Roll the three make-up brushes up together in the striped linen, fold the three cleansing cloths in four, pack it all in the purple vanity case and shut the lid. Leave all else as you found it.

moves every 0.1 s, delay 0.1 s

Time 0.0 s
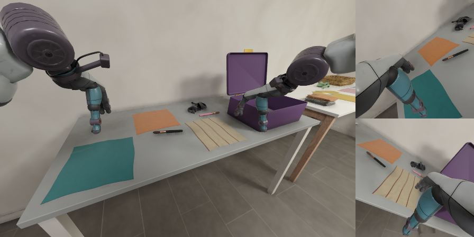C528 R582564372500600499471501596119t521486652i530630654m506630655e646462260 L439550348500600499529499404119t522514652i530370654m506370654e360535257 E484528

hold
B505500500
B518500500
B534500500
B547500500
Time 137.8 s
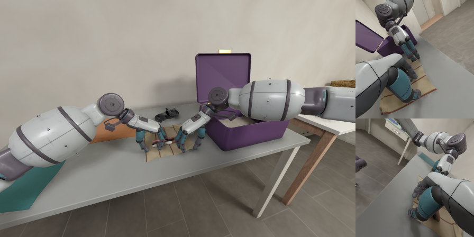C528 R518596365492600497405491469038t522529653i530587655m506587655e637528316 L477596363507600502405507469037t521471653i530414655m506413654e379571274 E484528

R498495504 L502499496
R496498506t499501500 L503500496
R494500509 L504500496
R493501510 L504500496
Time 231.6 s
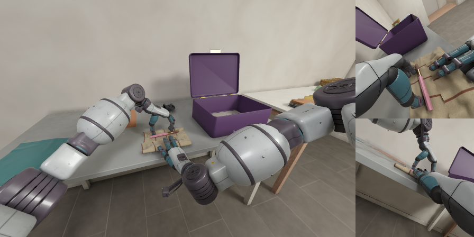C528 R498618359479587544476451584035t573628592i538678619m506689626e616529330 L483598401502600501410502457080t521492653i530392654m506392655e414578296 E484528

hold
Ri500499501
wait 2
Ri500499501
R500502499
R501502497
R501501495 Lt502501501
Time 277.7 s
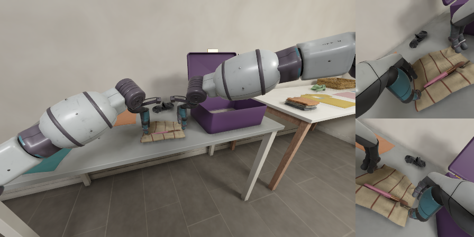C528 R511589404496600500480500598040t521528653i530588655m506588654e613495323 L463589394503600500521500402038t521471653i530413655m506412655e389563286 E484528

R496505499 L501505500
R497505498 L501505499
R498506499 L501505499
R499506499e500504502 L500506500
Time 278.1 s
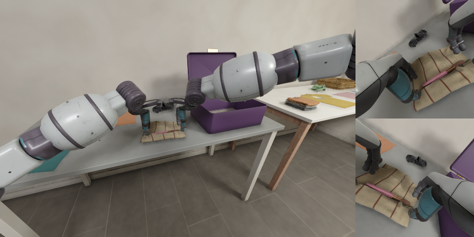C528 R510591404497600500480500598040t521528653i530588655m506588654e612496324 L463591394503600500521500402038t521471653i530413655m506412655e389564285 E484528

R499506500e500504502 L500506500
R499506500e499503502 L500506500
R499505500e499504502 L500505500
hold
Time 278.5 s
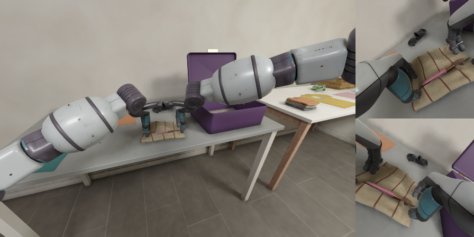C528 R509593404497600500480500598040t521528653i530588655m506588654e611498325 L463594394503600500521500402038t521471653i530413655m506412655e389566285 E484528

hold
hold
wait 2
R500501500i500499500 Li500499500
R500502500 L500501500
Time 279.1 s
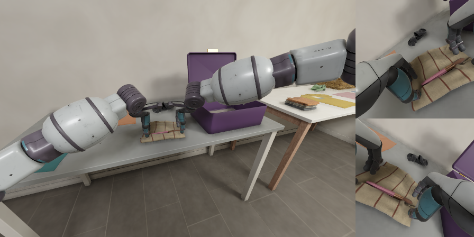C528 R509594404497600500480500598040t521528653i530588655m506588654e611498325 L463594394503600500521500402038t521471653i530413655m506412655e389566285 E484528

R500502500 L500502500
R500503500 L500503500
R500503500 L500503500
R500503500 L500503500
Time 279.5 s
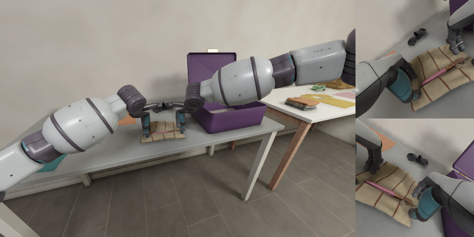C528 R509594404496600500480500598039t521528653i530587654m506588654e611498325 L463595394503600500521500402039t521471653i530412655m506412655e389566285 E484528

L500502500
R500502500 L500502500
R500502500 L500503500
R500502500 L500503500
